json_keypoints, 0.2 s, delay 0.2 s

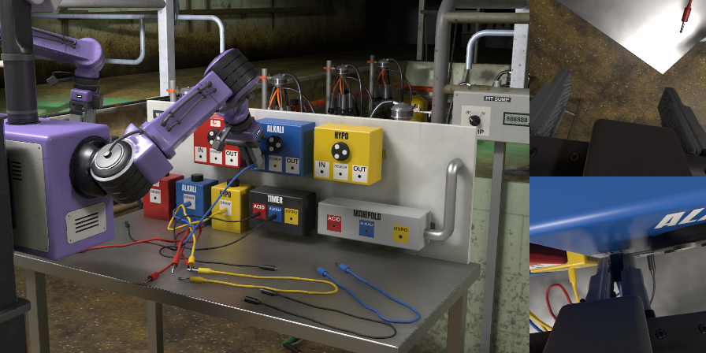R 651 -177 217, 55 0 -84, 0 -100 0, 13. L 437 232 284, -6 13 -99, -91 -42 0, 94. Base. Camera -998 -1212 610, 83 51 -22, 52 -85 0
{"right": {"points": [585.0, -176.6, 317.5, 651.0, -160.0, 217.3, 651.0, -193.0, 217.3]}, "left": {"points": [443.6, 216.4, 403.0, 385.2, 207.5, 284.0, 488.5, 255.8, 284.3]}, "base": [0.0, 0.0, 0.000]}

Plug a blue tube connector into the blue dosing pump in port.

{"right": {"points": [579.1, -177.0, 314.4, 647.7, -166.8, 216.0, 647.7, -186.8, 215.9]}, "left": {"points": [448.6, 216.5, 400.8, 389.6, 207.6, 282.1, 492.9, 255.9, 281.9]}, "base": [0.5, 0.0, 0.001]}
